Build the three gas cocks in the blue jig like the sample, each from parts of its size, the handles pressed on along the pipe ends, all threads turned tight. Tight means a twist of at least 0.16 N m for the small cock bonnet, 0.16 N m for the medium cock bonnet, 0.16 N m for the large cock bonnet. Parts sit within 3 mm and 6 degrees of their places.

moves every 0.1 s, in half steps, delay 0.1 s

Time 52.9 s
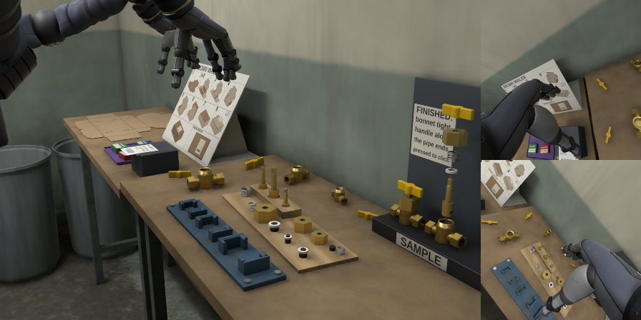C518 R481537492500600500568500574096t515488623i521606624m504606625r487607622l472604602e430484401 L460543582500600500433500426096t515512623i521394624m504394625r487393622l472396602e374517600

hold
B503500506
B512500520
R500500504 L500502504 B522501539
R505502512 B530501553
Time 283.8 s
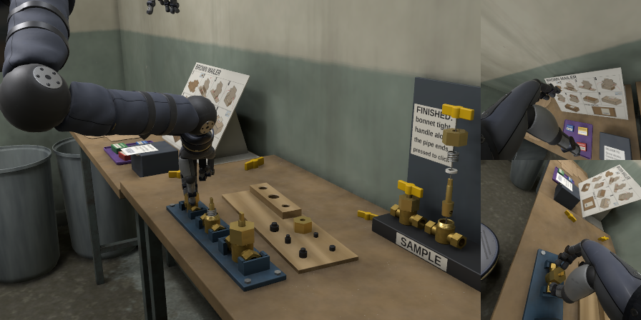C518 R472602508500600500478500597034t515522624i524571626m506571626r490540566l479539559e431533428 L447508623500600500452500412096t515512623i521394624m504394625r487393622l472396602e359482620

R502500500500408500500
R502500500500408500500
R500500500498414500500
R500498500498448500500
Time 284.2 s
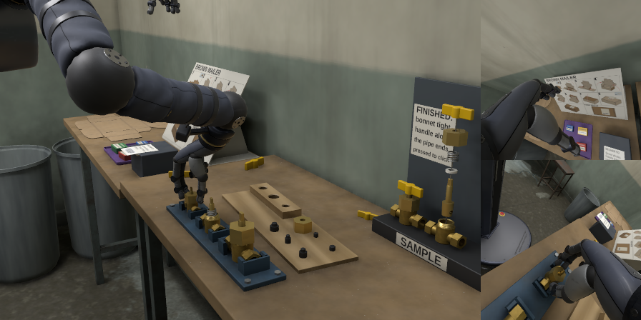C518 R472602508500600500421500561034t515522624i524571626m506571626r490540566l479539559e453528434 L447508623500600500452500412096t515512623i521394624m504394625r487393622l472396602e359482620

R500498500500482502500
hold
hold
Rt500504500i500494500m500495500
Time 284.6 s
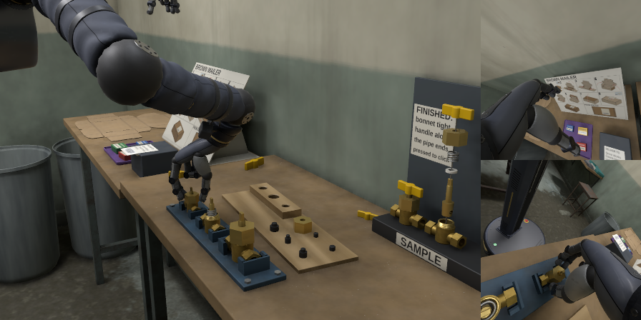C518 R473602508500600500409500541034t515522624i524571626m506571626r490540566l479539559e460527438 L447508623500600500452500412096t515512623i521394624m504394625r487393622l472396602e359482620

Rt500505500m500494500
Ri500493499m500494499
Rt499504500i500498499m500494499
Rt500504499i499496499m500497499
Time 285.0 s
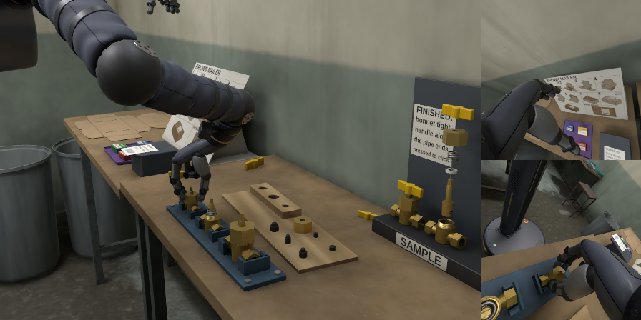C518 R472602508500600500409500541026t516526624i524566626m506567626r490540566l479539559e460527438 L447508623500600500452500412096t515512623i521394624m504394625r487393622l472396602e359482620

Rt501515496i499492498m500493497r500500498l500500498
Rt502525491i498487496m500489495r500500497
Rt503528490i498485495m500487494l501500497
R500500500500506498500i498485495m499486494r500500497
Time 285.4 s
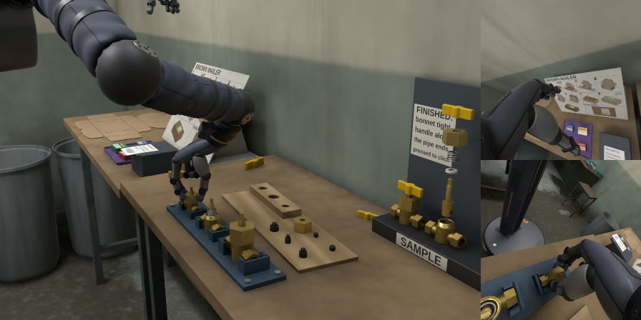C518 R472602508500600500409500541022t515528624i524565625m506564625r490540565l478539558e460527438 L447508623500600500452500412096t515512623i521394624m504394625r487393622l472396602e359482620

R498500500500530498500r500500497l501501498
R498500500500556500500l501501498
R498500498500570500500i497485495m500488495r500500497l500500498
R498500498500572500500t505526490i497485495m500490496l500500498
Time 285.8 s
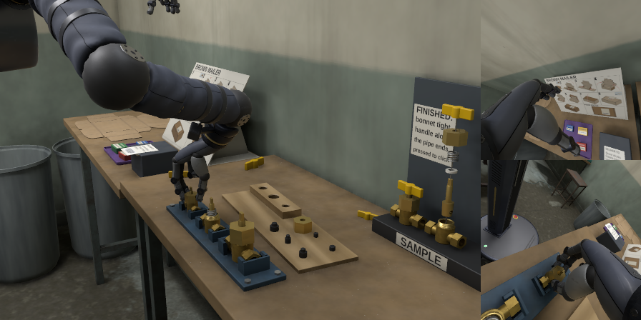C518 R473602508500600500420500560019t514529624i525564625m505562624r490540561l479540555e454528435 L447508623500600500452500412096t515512623i521394624m504394625r487393622l472396602e359482620

R498500500500568500500
R498500500500562500500r500501497l500501498
R498500500500562500500
R498500500500562500500t510525491m500489495l500501498
